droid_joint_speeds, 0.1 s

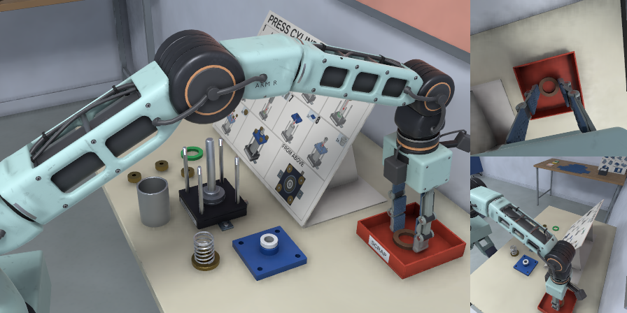R joints -10 56 0 52 0 65 -3, 709 123 831, 10 2 -99, 23 -97 0, 48. Torso joints 246. Base. Camera 256 -566 1474, 17 83 -54, 98 -21 -1

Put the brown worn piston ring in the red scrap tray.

[0.00, 0.04, 0.00, -0.03, 0.00, -0.01, 0.00, 0.72, 0.000, 0.000, 0.000, 0.00]
